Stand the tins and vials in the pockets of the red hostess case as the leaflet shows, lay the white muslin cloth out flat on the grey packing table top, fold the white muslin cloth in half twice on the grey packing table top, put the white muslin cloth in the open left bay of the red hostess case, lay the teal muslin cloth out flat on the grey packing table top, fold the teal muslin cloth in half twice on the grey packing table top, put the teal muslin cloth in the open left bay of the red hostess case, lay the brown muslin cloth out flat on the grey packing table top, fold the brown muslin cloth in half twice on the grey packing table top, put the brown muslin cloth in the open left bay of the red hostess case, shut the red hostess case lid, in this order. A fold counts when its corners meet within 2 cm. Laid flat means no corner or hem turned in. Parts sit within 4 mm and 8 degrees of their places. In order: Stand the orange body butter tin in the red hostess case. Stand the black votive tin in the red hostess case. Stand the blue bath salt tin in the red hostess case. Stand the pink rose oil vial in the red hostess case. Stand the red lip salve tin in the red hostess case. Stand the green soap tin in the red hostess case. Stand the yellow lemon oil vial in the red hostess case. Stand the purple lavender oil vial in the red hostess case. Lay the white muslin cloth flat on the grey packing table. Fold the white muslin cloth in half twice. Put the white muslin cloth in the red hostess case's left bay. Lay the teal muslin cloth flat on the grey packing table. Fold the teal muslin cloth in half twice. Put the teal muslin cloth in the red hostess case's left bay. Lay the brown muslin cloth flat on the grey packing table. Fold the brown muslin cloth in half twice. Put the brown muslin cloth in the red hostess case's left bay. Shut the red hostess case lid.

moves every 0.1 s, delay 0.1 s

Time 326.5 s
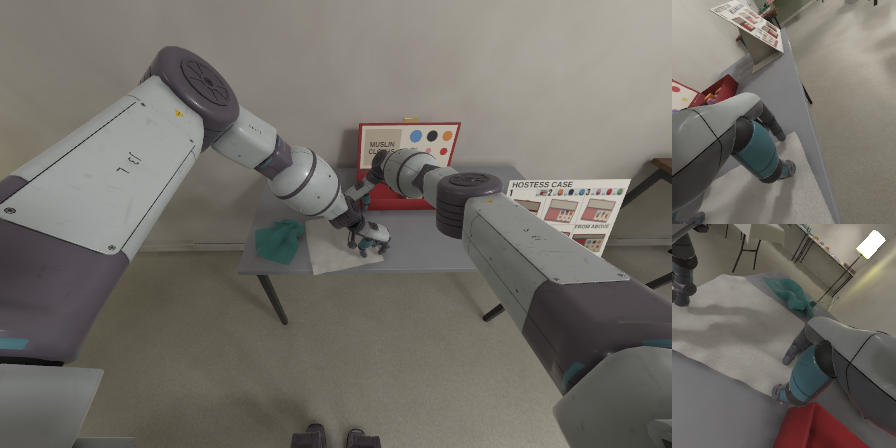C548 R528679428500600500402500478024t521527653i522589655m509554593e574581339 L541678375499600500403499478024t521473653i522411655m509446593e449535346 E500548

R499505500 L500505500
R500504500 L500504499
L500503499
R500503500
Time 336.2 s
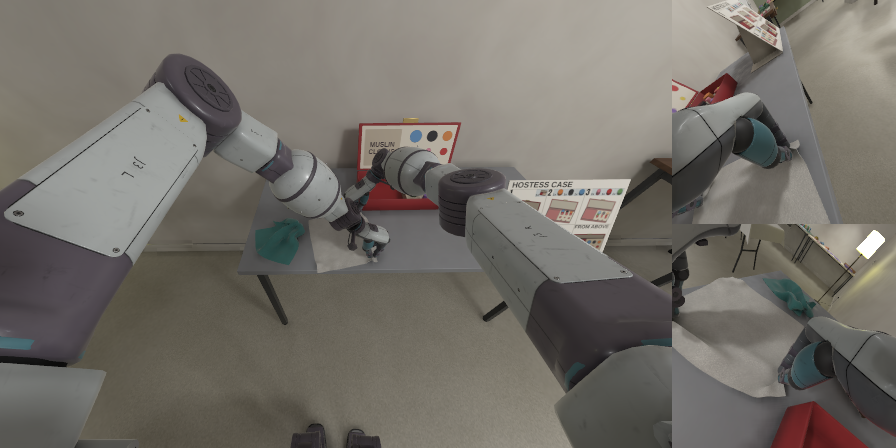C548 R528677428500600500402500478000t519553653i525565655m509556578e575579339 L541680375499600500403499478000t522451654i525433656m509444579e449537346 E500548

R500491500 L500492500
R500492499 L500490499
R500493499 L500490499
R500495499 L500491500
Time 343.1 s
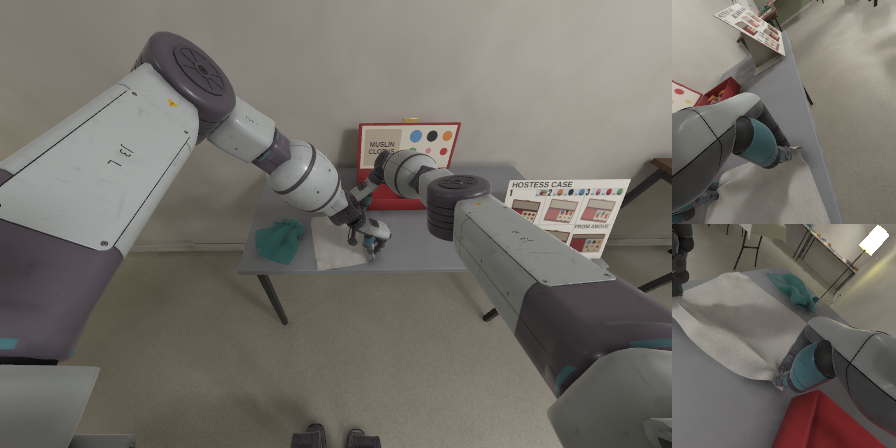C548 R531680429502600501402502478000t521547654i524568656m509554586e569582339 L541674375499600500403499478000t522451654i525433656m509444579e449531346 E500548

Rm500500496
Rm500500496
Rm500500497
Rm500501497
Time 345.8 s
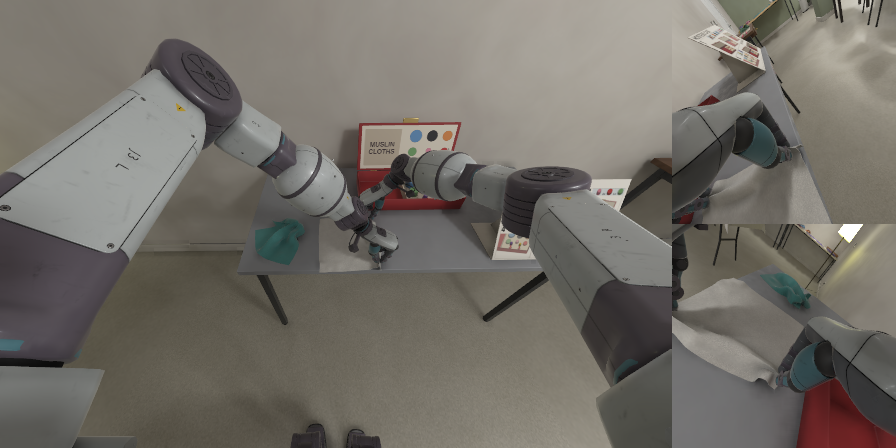C548 R543676420500600500400500496000t521547654i525567656m509555579e605573332 L546675365500600500400500496000t521451654i525433656m509444579e451533346 E500548

R507501495500503501500 L502501494
R505501496500502500500 L501500496499502500500
hold
L500500500500500500500
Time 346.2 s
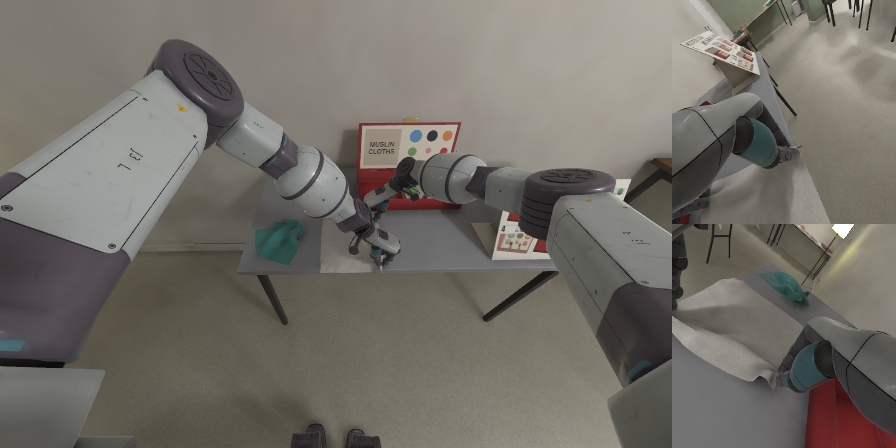C548 R546676418500600501400500500000t521547654i525567656m509555579e611572330 L546675362500600500400500500000t521451654i525433656m509444579e451533346 E500548

L500501500
hold
hold
hold
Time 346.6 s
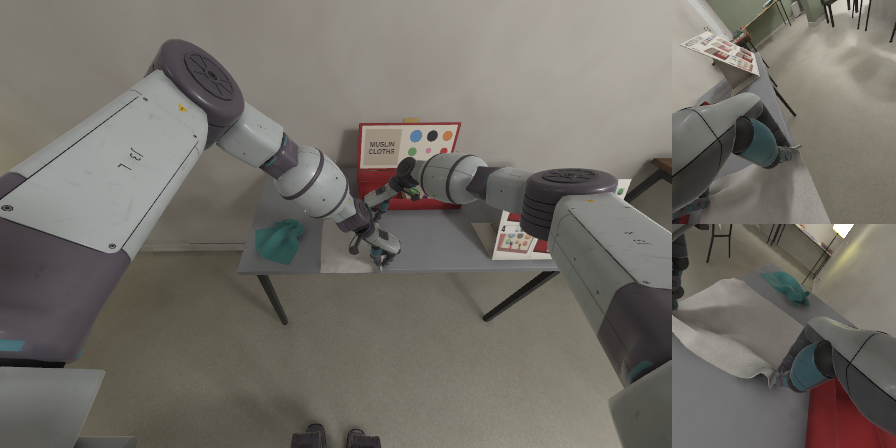C548 R546676417500600500400500500000t521547654i525567656m509555579e611572329 L547675362500600500400500500000t521451654i525433656m509444579e452533346 E500548

hold
hold
hold
hold
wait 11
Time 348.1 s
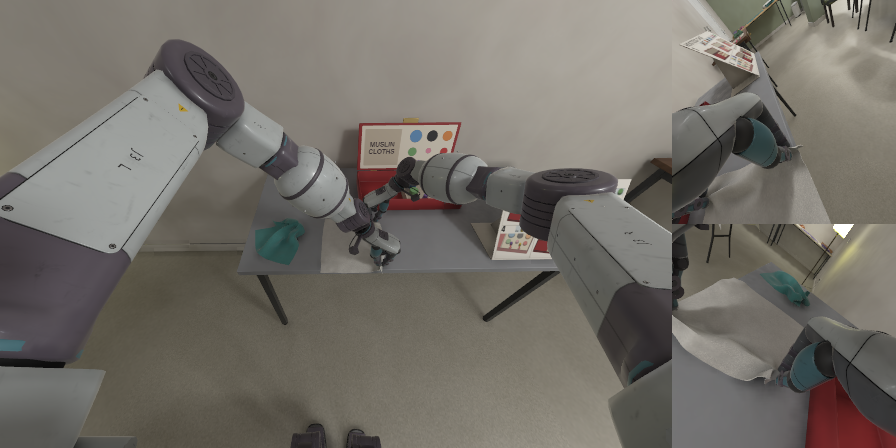C548 R546676417500600500400500500000t521547654i525567656m509555579e611572329 L547675362500600500400500500000t521451654i525433656m509444579e452533346 E500548

hold
hold
hold
hold
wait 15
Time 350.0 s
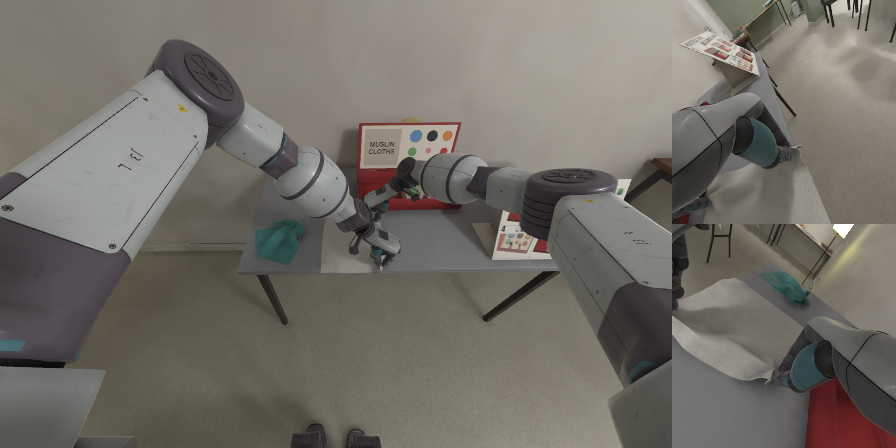C548 R546676417500600500400500500000t521547654i525567656m509555579e611572329 L547675362500600500400500500000t521451654i525433656m509444579e452533346 E500548

hold
hold
hold
hold
R500497500 L500497500
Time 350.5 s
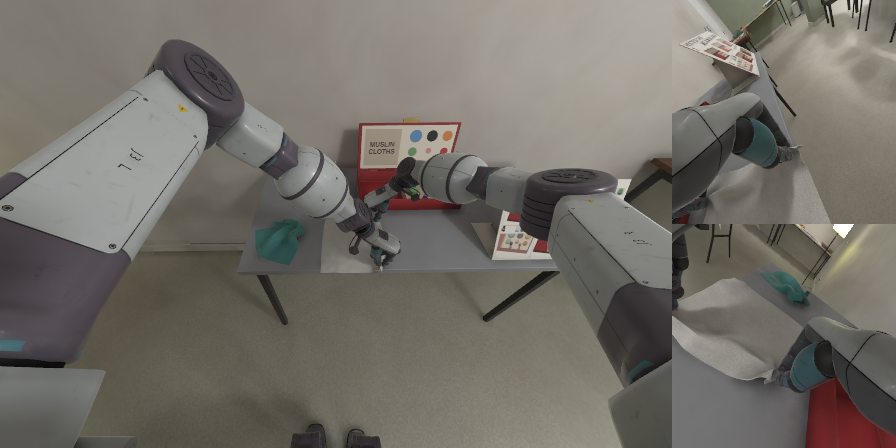C548 R546676417500600500400500500000t521547654i525567656m509555579e611572329 L547675362500600500400500500000t521451654i525433656m509444579e452533346 E500548

R499493500 L499493500
R498488500500500499500e502488502 L497488500500500499500
R496486500e501486503 L495485499
R493484500500500498500 L492482500500500498500
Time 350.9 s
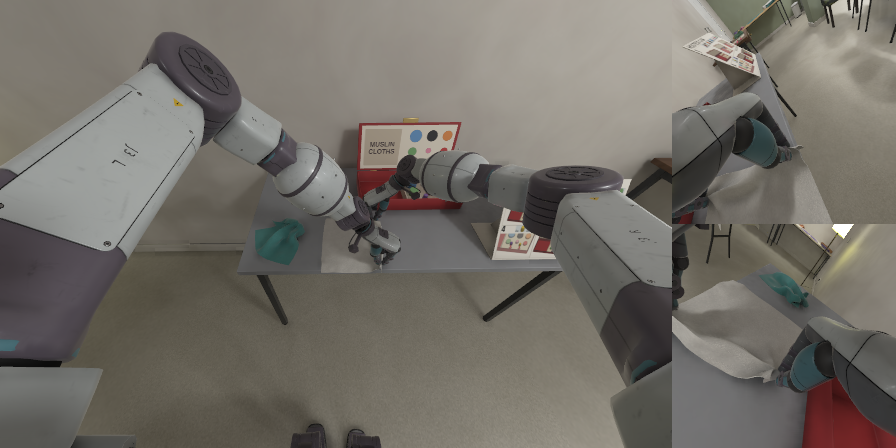C548 R546673417501600500400501500000t521547654i525567656m509555579e612570330 L546672362501600500400501500000t521451654i525433656m509444579e450531346 E500548

R492482500 L490481501500500498500
R490481500500501498500 L488482500500501497500
R489482500500501497500 L487482500500501497500
R487483500500500496500 L485483500499501497500
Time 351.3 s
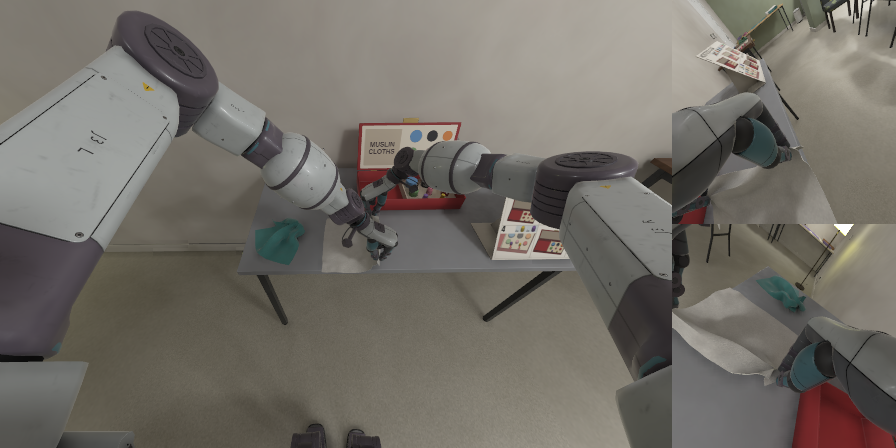C548 R543666418503600501400503501000t521547654i525567656m509555579e613564331 L542665362504600501400504501000t521451654i525433656m509444579e443526345 E500548

R485484500500500496500e492483507 L483484501499501497500
R484486501499501496500e490483507 L480487501500500496500
R483487501499501496500e488485508 L479489501500500495500e461507493
R481491501500501495500e485487508 L478492501500501495500e460512492
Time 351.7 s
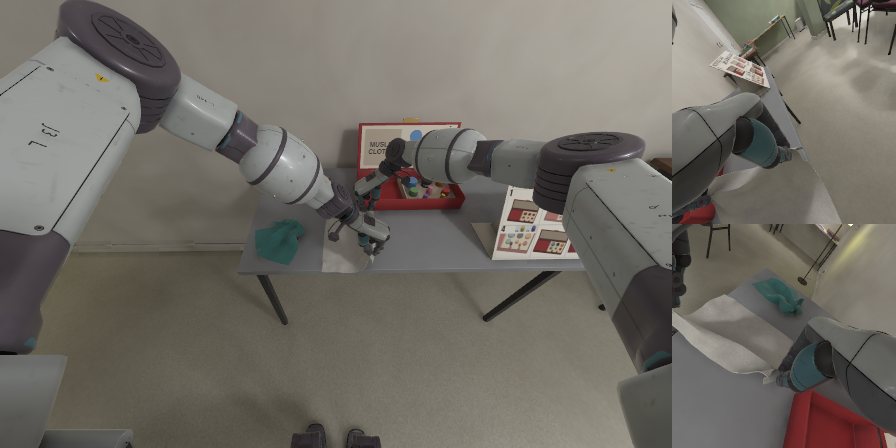C548 R538660418508600501400508501000t521547654i525567656m509555579e610557333 L537658362508600500400508502000t521451654i525433656m509444579e430524343 E500548

R479493502500501495500t504529488e482488508 L477495501500501495500
R479499501500501495500e479491509 L477499501499500495500
R478503500500500495500 L477504500499501495500
R479505501500500494500 L477505501500501495500
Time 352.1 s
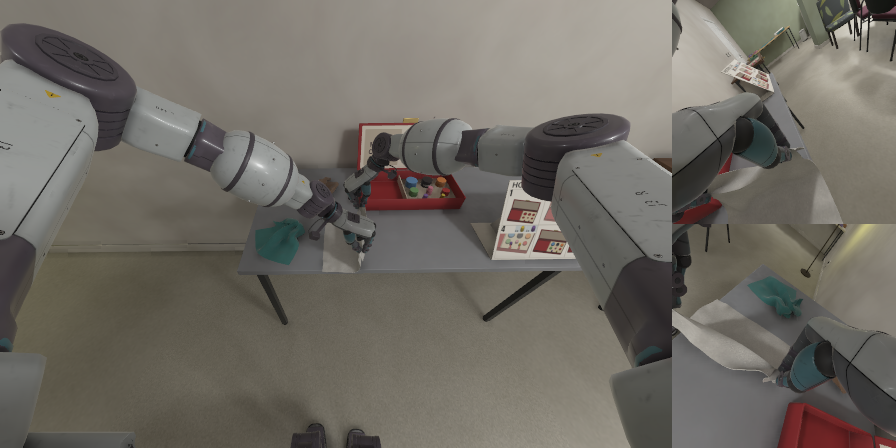C548 R529656418516599500401516503000t521547654i525566656m509555579e602552337 L526656363516599500401516502000t521451654i525434656m509444579e414530339 E500548

R479506502500501494500 L477506502500501495500
R479507501500501494500 L477508501499501494500
R480509500500501494500 L478510500499500494500
R482512501500500494500e472499507 L479511501500500494500
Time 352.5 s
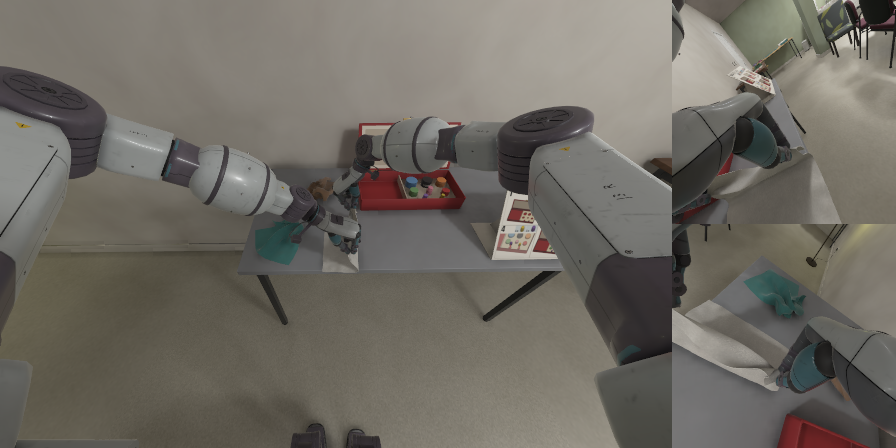C548 R521659419523597499403523504000t521547654i525566656m509555579e592551341 L518657363523597500403523504000t521451654i525434656m509444579e399539333 E500548

R484515501500500494500 L481513501500500494500
R487516501500501494500 L484517501500501494500
R489518501500501494500e479513503 L486520501500501494500
R490519501501500494500e481518501 L488521501500500494500
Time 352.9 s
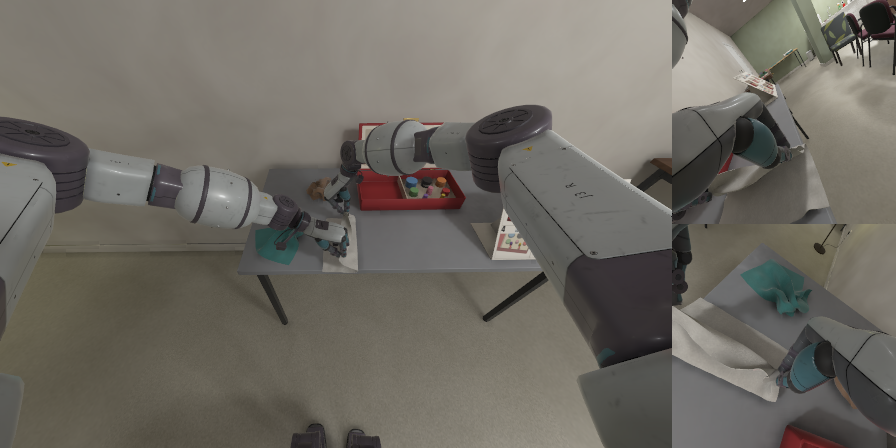C548 R513665419533594498406533504000t520547654i525566656m509555579e580553343 L509664363532595499405532504000t521451654i525434656m509444579e389552327 E500548

R492520500501500495500 L490521500500500494500
R494516501500500496500 L493517501500500495500
R496514501500500496500 L495516500500500496500
R497512499 L498512499
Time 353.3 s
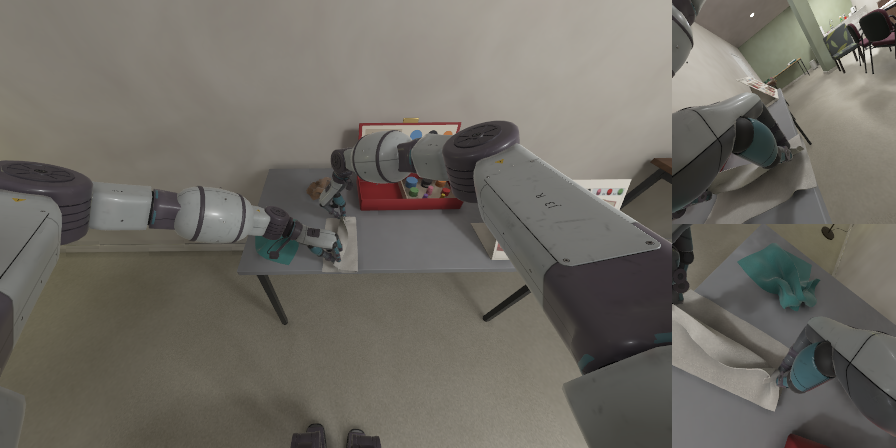C548 R510673419540592498408540504000t520547654i525566656m509555579e572560344 L505672363540592498408540505000t521451654i525434655m509444579e384565322 E500548

R499507500 L499508500500499498500
R500503501500500499500 L500503501
R500502500
L500500500
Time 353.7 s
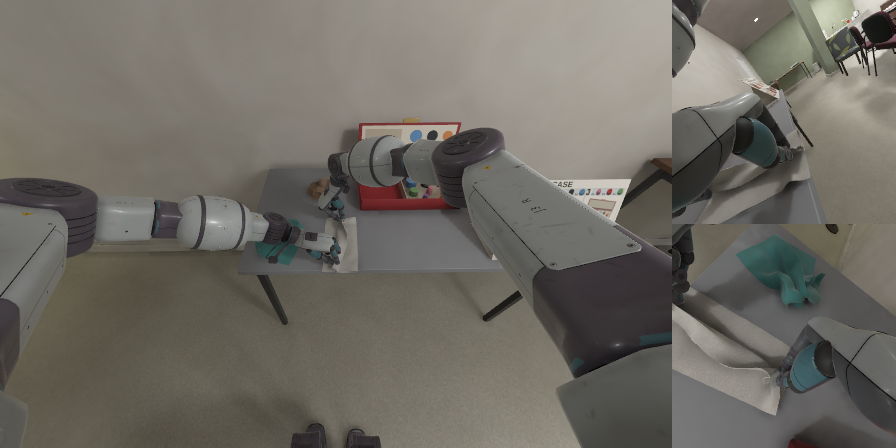C548 R509676419542591498409542504000t520547654i525566655m509555579e569562344 L505676363543590498410543504000t521451654i525434655m509444579e383570320 E500548

hold
hold
hold
hold
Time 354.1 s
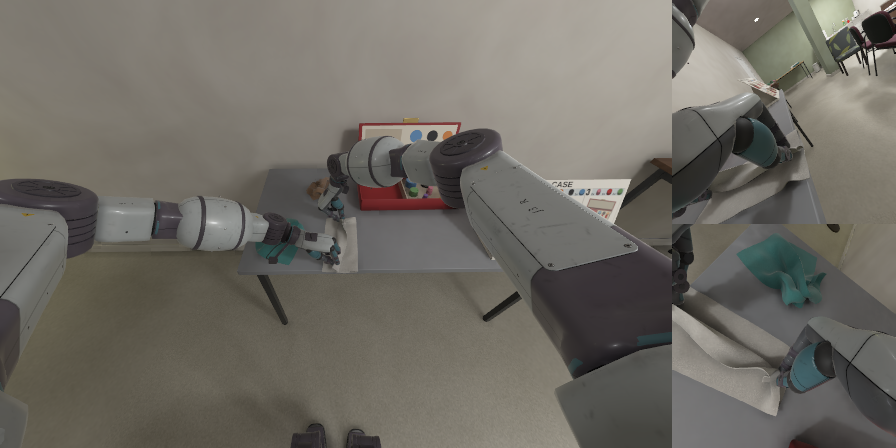C548 R509676419542591498410542504000t520547654i525566655m509555579e569563344 L505676363543590499410543504000t521451654i525434655m509444579e383570320 E500548

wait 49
Rt505529489
hold
hold
hold
hold
hold
hold
hold
hold
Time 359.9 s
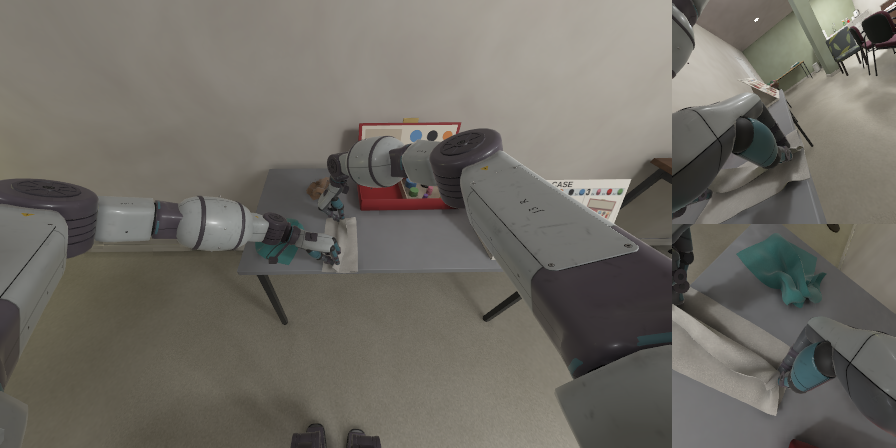C548 R509676419542591498410542504000t517552653i526561654m509555579e569562344 L505676363543590499410543504000t521451654i525434655m509444579e383570320 E500548

hold
hold
Rt506500501i499504501m500500501
Rm500499506
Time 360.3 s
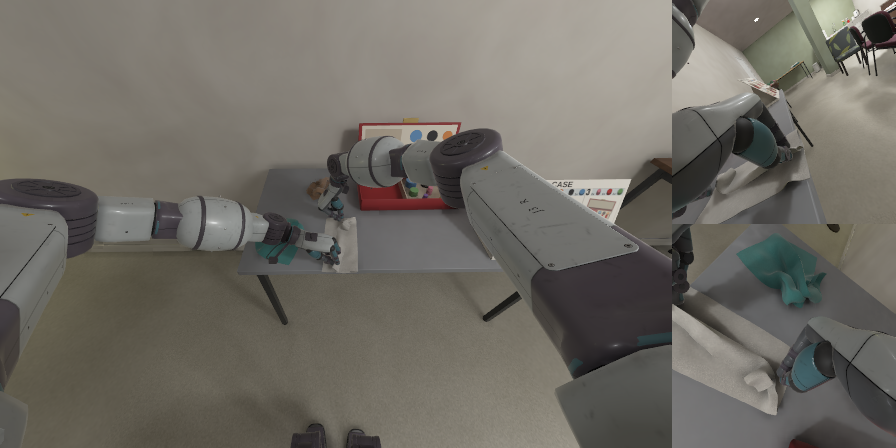C548 R509676419542591498410542504000t515552652i526561654m509555579e569562344 L505676363543590499410543504000t521451654i525434655m509444579e383570320 E500548

Rt507505499i500498499m500499509
Rt507515495i502487495m500500503
Rt506511497i502490497m500500496
Rt505505499i501496499m500500496
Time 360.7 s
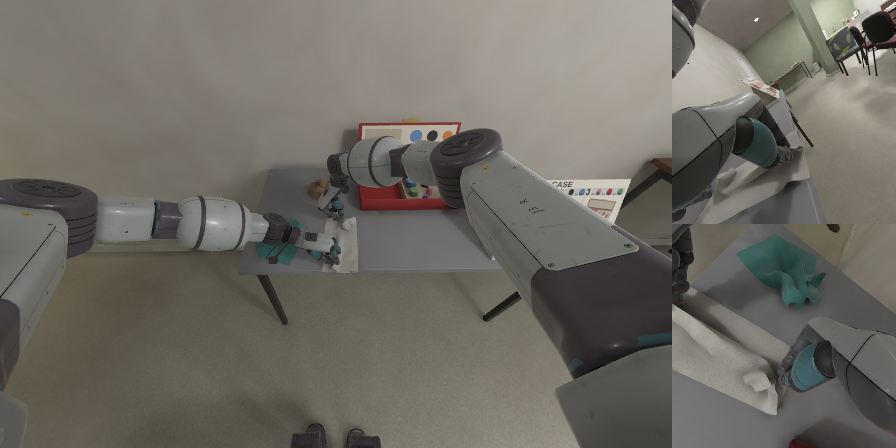C548 R509676419542591498410542504000t516551653i525563655m509554586e569562344 L505676363543590499410543504000t521451654i525434655m509444579e383570320 E500548

Rt505501499i501500500m500500496
Rt505499500i500503501m500500503
Rt504499500i500504501m500500506
Rt504501500i500503501m500500508
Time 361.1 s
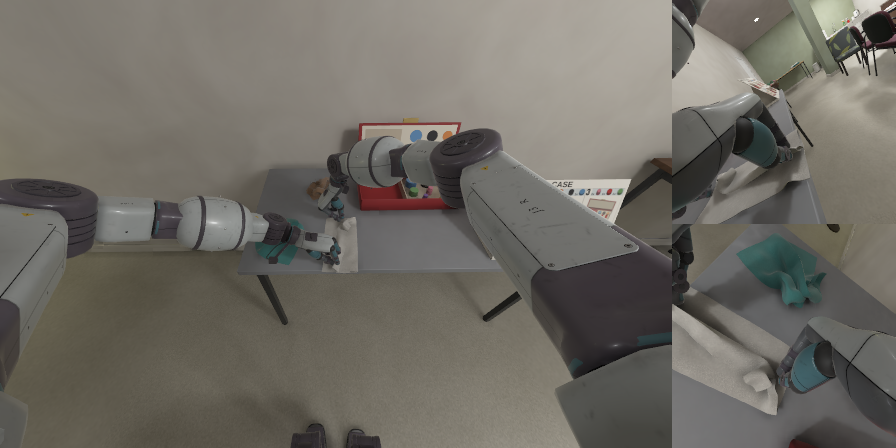C548 R509676419542591498410542504000t517549653i526563655m509555581e569562344 L505676363543590499410543504000t521451654i525434655m509444579e383570320 E500548

Rt502504499i500499500
Rt502504499
Rt502504499i500498499m499500500
Rt502504499m500500498
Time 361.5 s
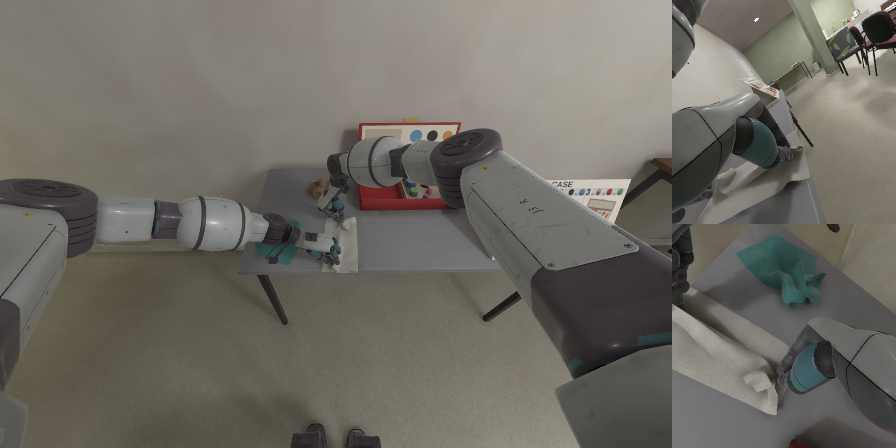C548 R509676419542591498410542504000t519550653i526565655m509554589e569562344 L505676363543590499410543504000t521451654i525434655m509444579e383570320 E500548

R499500500m500500497 L499500500
R497500500 L497500500
R497500500t502503499 L497500500
R497500500m500500499 L497500500
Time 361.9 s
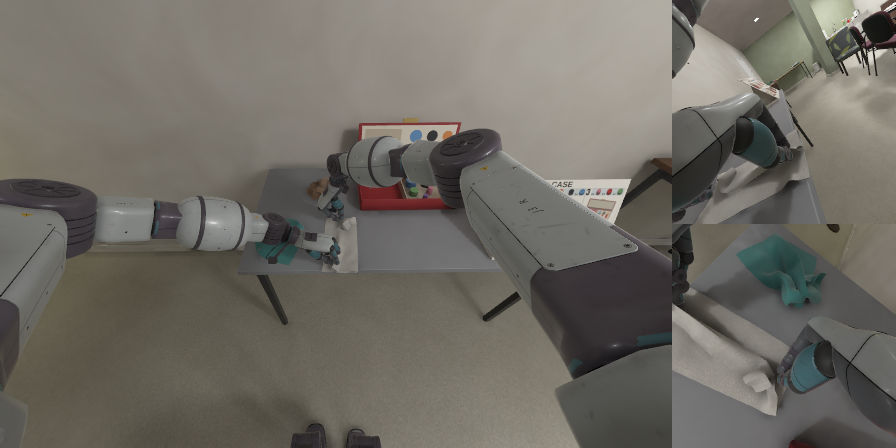C548 R509676419542591498410542504000t519550653i526565655m509554587e568563344 L504676363543590499410543504000t521451654i525434655m509444579e383570319 E500548

hold
hold
Rt502502499
hold
Ri501498499 Lt503473489i505528488
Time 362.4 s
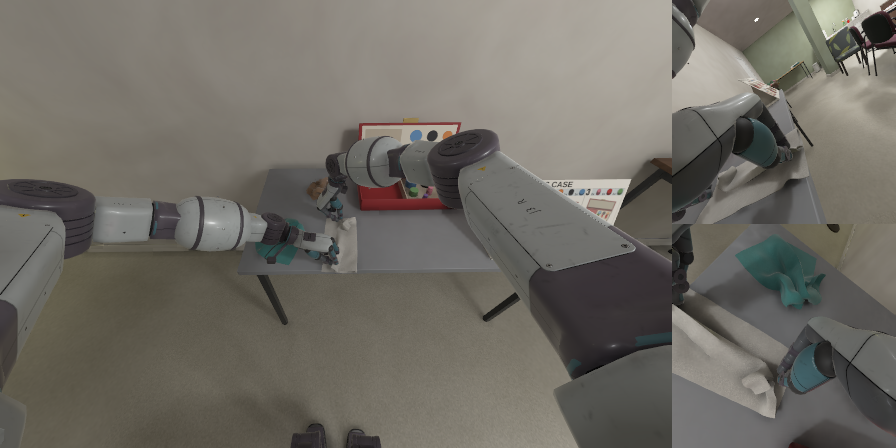C548 R508676419542591498410542504000t519550652i526565655m509554586e568563344 L503676363543590499410543504000t521451654i525434655m509444579e382570319 E500548

Rt501497500i500504501m500500502 Lt502482493i503518493m500501503
Rt501488501i499513502m500500505 Lt501501498i500498499m500500507
Rt501482501i498516501m500500507 Lt500513499i498486500m500503510
Ri497517500 Lt500515499i498481500m500501510
Rt501492500i498508499 Lt500514500i498485499m499500507
